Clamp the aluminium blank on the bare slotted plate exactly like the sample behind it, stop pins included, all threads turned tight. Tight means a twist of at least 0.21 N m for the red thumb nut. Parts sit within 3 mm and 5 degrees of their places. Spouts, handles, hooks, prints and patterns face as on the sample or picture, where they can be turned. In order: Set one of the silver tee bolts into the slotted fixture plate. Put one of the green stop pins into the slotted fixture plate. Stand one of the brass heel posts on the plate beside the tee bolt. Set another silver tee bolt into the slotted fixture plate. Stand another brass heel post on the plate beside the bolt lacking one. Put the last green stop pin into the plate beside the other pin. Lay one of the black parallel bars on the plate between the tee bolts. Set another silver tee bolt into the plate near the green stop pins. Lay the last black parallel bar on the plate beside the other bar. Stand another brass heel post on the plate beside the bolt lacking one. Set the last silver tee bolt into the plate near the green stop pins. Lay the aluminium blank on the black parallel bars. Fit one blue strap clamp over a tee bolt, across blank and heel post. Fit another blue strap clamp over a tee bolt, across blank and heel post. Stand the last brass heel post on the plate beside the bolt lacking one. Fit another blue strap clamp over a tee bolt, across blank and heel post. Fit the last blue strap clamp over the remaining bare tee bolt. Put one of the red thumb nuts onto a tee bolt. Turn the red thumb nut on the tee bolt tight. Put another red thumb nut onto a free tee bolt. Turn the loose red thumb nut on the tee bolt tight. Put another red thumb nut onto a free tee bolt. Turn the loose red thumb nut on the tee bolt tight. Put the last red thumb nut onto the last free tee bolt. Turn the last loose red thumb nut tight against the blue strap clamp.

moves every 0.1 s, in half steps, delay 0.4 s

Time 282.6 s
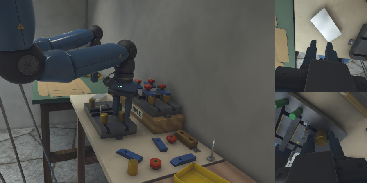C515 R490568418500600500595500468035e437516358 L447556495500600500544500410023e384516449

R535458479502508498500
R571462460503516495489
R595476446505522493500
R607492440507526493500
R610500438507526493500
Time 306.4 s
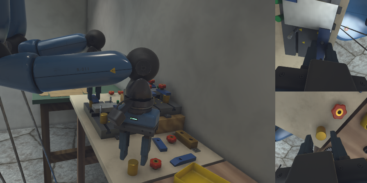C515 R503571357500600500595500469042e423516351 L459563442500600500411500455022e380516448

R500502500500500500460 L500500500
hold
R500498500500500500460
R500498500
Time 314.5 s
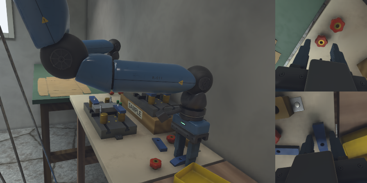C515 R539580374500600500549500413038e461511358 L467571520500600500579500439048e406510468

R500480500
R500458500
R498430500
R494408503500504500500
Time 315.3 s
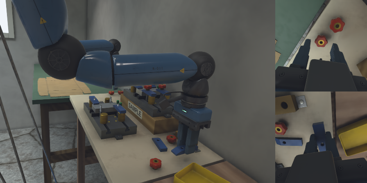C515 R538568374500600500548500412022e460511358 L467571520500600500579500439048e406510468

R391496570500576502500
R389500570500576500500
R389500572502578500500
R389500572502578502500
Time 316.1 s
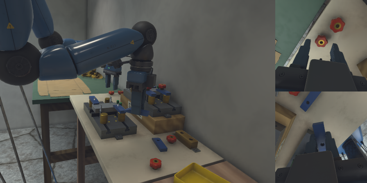C515 R500555398501600500459500409022e437516355 L467571520500600500579500439048e406510468

R443512536502540500500
R469514521500522500500
R487512510500510502500
hold
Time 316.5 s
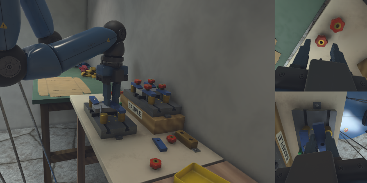C515 R478555412500600499418500442022e430516351 L467571520500600500579500439048e406510468

hold
hold
hold
R498500500
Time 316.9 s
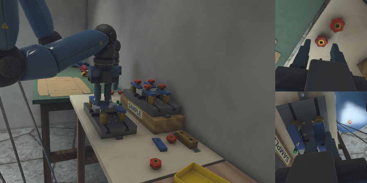C515 R472558416500600500411500455022e430516350 L467571520500600500579500439048e406510468

R498504500
R498506500
R500506500
R500506500
R500506500
hold
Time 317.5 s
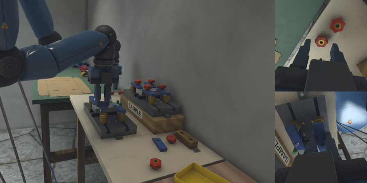C515 R472559416500600500411500455022e430516350 L467571520500600500579500439048e406510468

R500500498
hold
hold
R498506500
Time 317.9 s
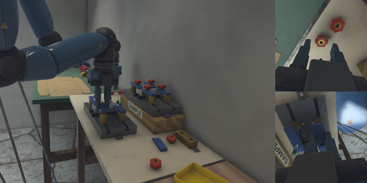C515 R472560416500600500411500455022e430516350 L467571520500600500579500439048e406510468

R498514500
R500514500
R500510500502500500510
R500506500500500500509
R500500500
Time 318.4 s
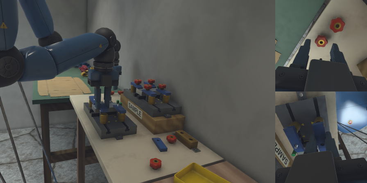C515 R472561416500600500411500455022e429516349 L467571520500600500579500439048e406510468

hold
R502496500
R508484497500502500500
R521472489
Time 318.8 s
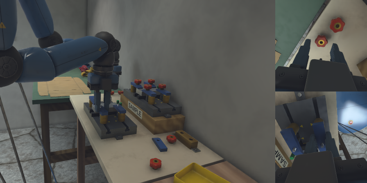C515 R472564416500600500411500455022e429516349 L467571520500600500579500439048e406510468

R555472472500506500500
R587478455500508500500
R606488447500510500500
R613498444500512500500
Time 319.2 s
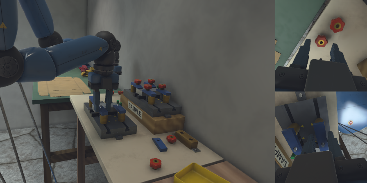C515 R472563416500600500411500455031e429516350 L467571520500600500579500439048e406510468

R615500441500512498500
R613502442500510498500
R606512447498510498500
R596526452498510498500
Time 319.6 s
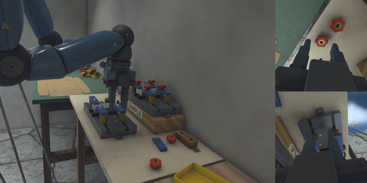C515 R486558409500600500409500460031e433516354 L467571520500600500579500439048e406510468

R568546466
R538560482500504498500
R515554492
R504536497
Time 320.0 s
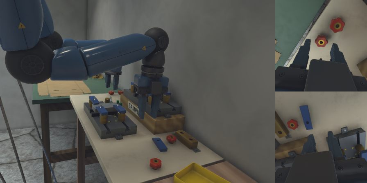C515 R514559395499600501405500469031e444515359 L467571520500600500579500439048e406510468

R498518500
hold
hold
hold
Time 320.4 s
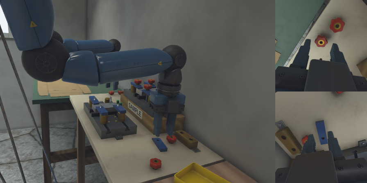C515 R524570390500600500404500472031e450513360 L467571520500600500579500439048e406510468

R501504492500500500507
R502512484
R502524486
R501532494
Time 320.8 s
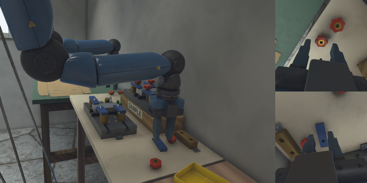C515 R524572390500600500404500472031e450514359 L467571520500600500579500439048e406510468

R500528498
R500518500500500500462
R500508500
hold
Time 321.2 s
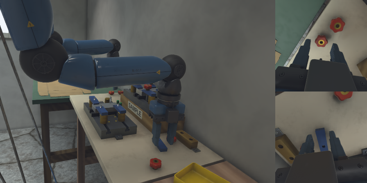C515 R524576388500600500404500472038e450514359 L467571520500600500579500439048e406510468

hold
hold
hold
R500496500
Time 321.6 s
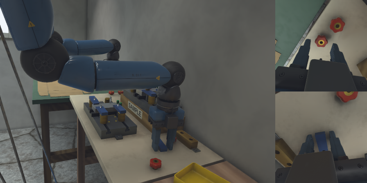C515 R524580388500600500404500472038e450514359 L467571520500600500579500439048e406510468

R500482500
R500460500
R498434502
R497414505500494500500
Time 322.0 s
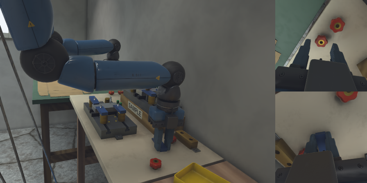C515 R524580387500600500404500472022e450514359 L467571520500600500579500439048e406510468

R485412520500472500500
R471422536500448500500
R459450550500428502500
R454476561500416502500
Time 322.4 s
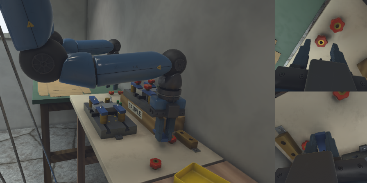C515 R524569388500600500404500471022e449514359 L467571520500600500579500439048e406510468

R451492566500410500500
R450498564500410500500
R450500564500410500500
R450498564500410502500
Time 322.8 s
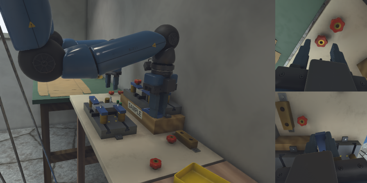C515 R517555396500600500425500433022e448514360 L467571520500600500579500439048e406510468

R450498562500410502500
R450498564502410502500
R450498564502410502500
R452498563500410500500
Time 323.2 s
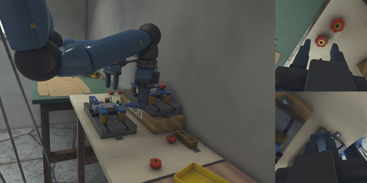C515 R507555409501600499477500403022e445514362 L467571520500600500579500439048e406510468

R452498563500410500500
R450498562500410502500
R450500562500410502500
R450498564500412500500
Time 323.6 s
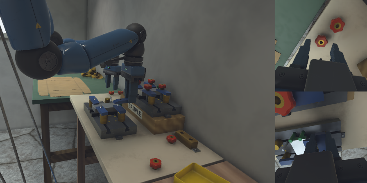C515 R495555425500600500552500415022e443514365 L467571520500600500579500439048e406510468

R450498564500412500500
R452498561500412502500
R457502553500422502500
R466506543502436500500
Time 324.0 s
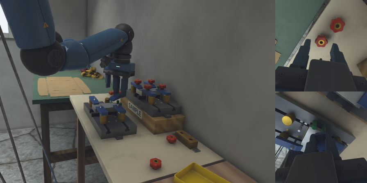C515 R484555439500600500595500468022e443513371 L467571520500600500579500439048e406510468

R478510527502456500500
R486512516500476500500
R493508507500490500500
hold
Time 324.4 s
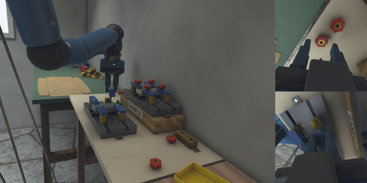C515 R474556451500600500596500529022e443511378 L467571520500600500579500439048e406510468

hold
hold
R500500500
R500502500
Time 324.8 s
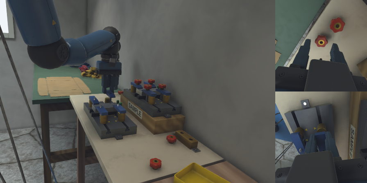C515 R471558454500600500589500545022e442510381 L467571520500600500579500439048e406510468

R502504500
R500506500
R500506500
R500506498
R500504498
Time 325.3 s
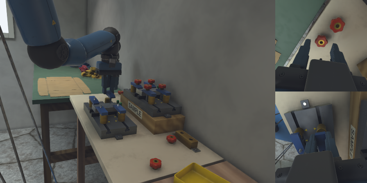C515 R471559455500600500589500545022e442510381 L467571520500600500579500439048e406510468

hold
hold
R500506500 L500516500500502500500
R500514500 L500534500500504500500
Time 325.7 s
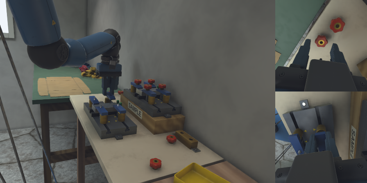C515 R471560454500600500589500545022e442511380 L467571520500600500579500439048e406510468

R500514500 L500534500
R500510500500500500510 L500526500500500500460
L500514500500500498460
L500502500500500498460
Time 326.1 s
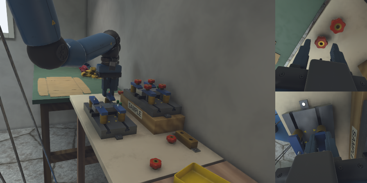C515 R471562454500600500589500545022e442511380 L467574520500600500578500438048e406510468

L500498500500500500500
R498500500 L500500498500500500460
L500500498500500500468
R500498498 L500496500
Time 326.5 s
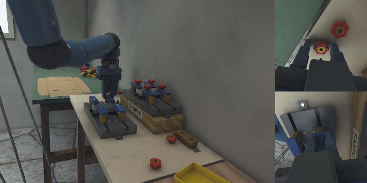C515 R471564455500600500589500545022e442511380 L467578520500600500578500437048e406510469

R503482495500498500500 L500480500
R508464489500494500516 L500460500
R529456460500484500500 L499434496500498500500
R550458426500472500500 L502416486500490500500
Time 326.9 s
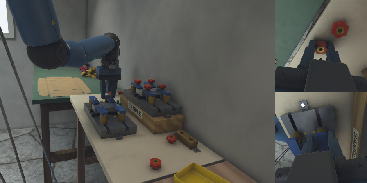C515 R471564455500600500589500545032e442511380 L467578520500600500578500437030e406510469

R563476406500462500500 L506422455500466500500
R571492399498458500500 L507438424500442502500
R574500395498458500500 L510466402500424502500
R574500397500458500500 L512490387498412500500
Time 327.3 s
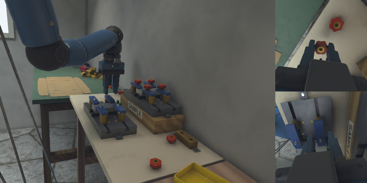C515 R476556448500600500585500553032e442511378 L467567520501600500579500439030e406510468

R571500399500458498500 L512500385498410498500
R571500399498458498500 L510500387500412500500
R571502399498458498500 L511500389500412500500
R573500403500458498500 L513502389498414498500
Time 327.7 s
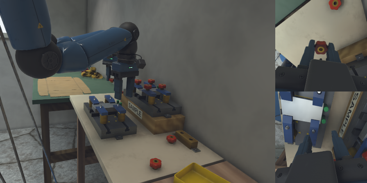C515 R492554426499600501564500577048e443514367 L469556502500600501598500481030e403512462

R583500419498456500500 L512502387498414498500
R596502440498452500500 L513500389500414500500
R596516478500454498500 L512500399500420500500
R585534518500464498500 L510502412498430500500
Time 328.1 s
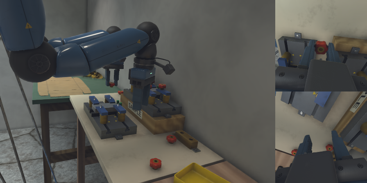C515 R505554407500600501540500591048e443515361 L471556480500600501592500540030e398514453

R559552530498476498500 L507502434498448500500
R529564520 L504500459498466500500
R509558507500496498500 L501500480500482498500
R502542502 L499498492
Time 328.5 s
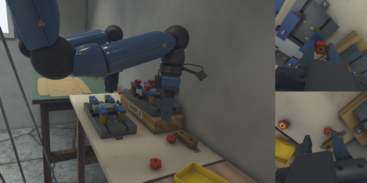C515 R525556395499600501507499600048e454512362 L474556457500600501550499586030e397515449

R500522502 L500498498500500500500
R498508502 L500500500
hold
hold
